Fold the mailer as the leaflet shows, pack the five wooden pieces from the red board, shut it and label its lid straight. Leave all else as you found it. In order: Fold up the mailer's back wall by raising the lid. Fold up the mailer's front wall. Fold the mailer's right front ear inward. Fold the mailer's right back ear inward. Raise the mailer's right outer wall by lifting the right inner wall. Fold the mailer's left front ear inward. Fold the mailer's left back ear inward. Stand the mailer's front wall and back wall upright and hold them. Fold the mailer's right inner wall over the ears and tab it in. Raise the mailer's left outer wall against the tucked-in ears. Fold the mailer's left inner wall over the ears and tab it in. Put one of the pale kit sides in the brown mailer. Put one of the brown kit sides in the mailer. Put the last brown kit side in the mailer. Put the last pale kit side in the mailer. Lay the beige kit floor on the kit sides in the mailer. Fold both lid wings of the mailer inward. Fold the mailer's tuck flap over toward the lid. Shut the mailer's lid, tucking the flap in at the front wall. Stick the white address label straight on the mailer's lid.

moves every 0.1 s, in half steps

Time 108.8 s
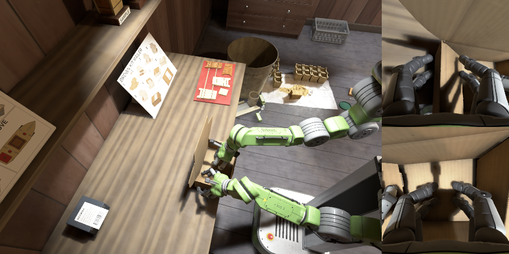C555 R526741368471596504535507593026t518479646i518521647m482521646r482479646e620689373 L508735338445574538531476592048t519532646i518468646m482468646r482539646e614699286

L497512500482500505500t500495500i500505500m500505500
L499512499483500506500t500496500i500505500m500505500
L499512499486500506500t500496500i500505500m500505500r500499500
L500510497489500503500t500496500i500505500m500505500r500499500
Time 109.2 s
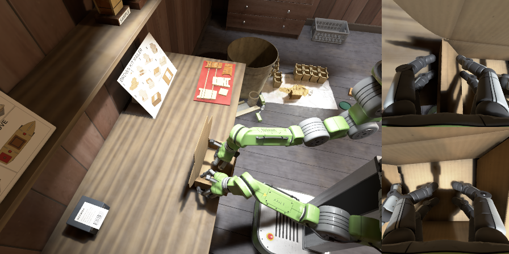C555 R526741368471596504535507593026t518479646i518521647m482521646r482479646e620689373 L508737337442576530531487594037t519527646i518474646m482474647r482540647e613699287

L499506499492500503500t500496500i500504500m500504500
L497506497492500503500t500496499i500506498m500506498r500492499
L499504496492500503500t500489497i500516495m500516495r500480497
L500502492490500502500t500482494i500525490m500525490r500471493
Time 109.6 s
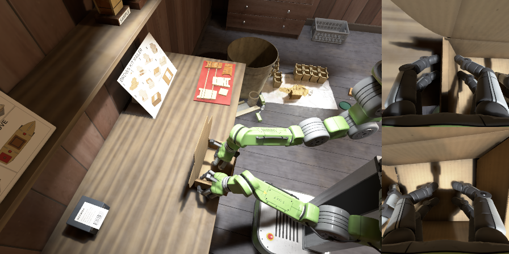C555 R526741368471596504535507593026t518479646i518521647m482521646r482479646e620689373 L507738336441576525532493595021t519522645i518485644m482484644r482530645e613699287

L501498490489500503500t500482493i500522490m500522490r500474493
L500494492490500504500t500481493i500520492m500521491r500479494
L500494494i500519492
L499492496496498501500m500518492
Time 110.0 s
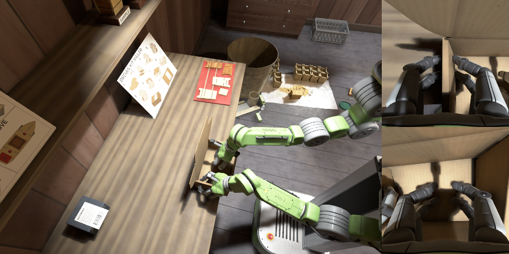C555 R526741368472596504535507593026t518479646i518521647m482520646r482479646e620689373 L508738335439577521532499595013t519518645i518489643m482490643r482525645e614699288

Rm500528504 Li500519491
L499490499r500483494
L499488499
L499486501t499486494i500517491r500490497
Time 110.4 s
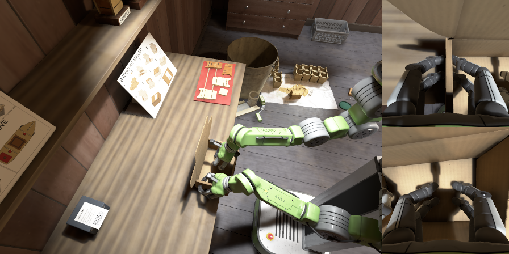C555 R526741367472596504535507593026t518479646i518521647m482521646r482479646e620689373 L507738334439577520532500595004t519514644i518494642m482494642r482515642e614699288

Rm500527505 Lr500496499
hold
hold
Rm500526505
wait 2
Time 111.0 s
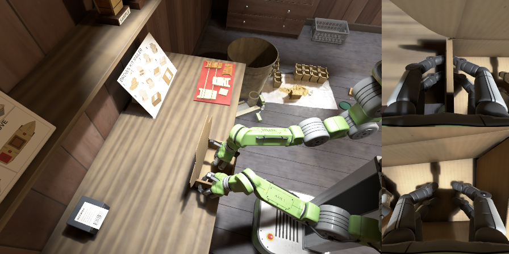C555 R526741367472596504535507593026t518479646i518521647m482521646r482479646e620689373 L507737334439577520532500595004t518514644i518494642m482494642r482515643e613699288

L501504501
L501514501
Rm500525505 L501520501
L503524503
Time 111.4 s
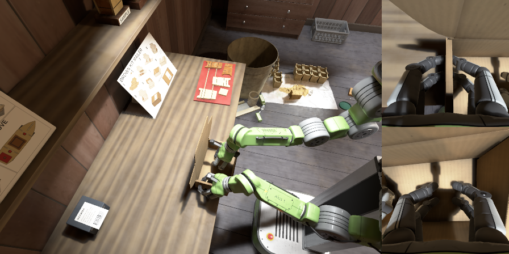C555 R526741367472596504535507593026t518479646i518521647m482521646r482479646e620689373 L507739334438576521531500595004t518514644i518494642m482494642r482515642e614700288

L503534503
L503540503
Rm500523505 L503542500i500513493r500489496
hold
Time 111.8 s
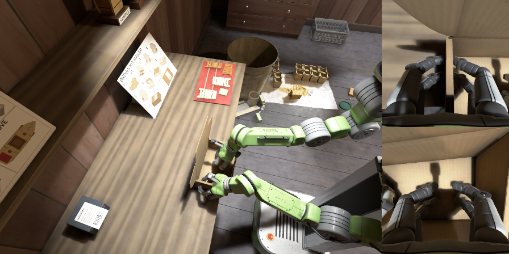C555 R527741368471596504535506593026t518479646i518521647m482527648r482479646e620689373 L507739334437575521532500595004t519514644i518494641m482494641r482515642e614700287

Rm500518504
Rm500516503
Rm500514503
Rm500513503
R503528503t500497500i500503500m500514503r500497500 L503536500t500489495i500513494r500491496
R503504503 L503516500t500490496i500511495m500511495r500492497
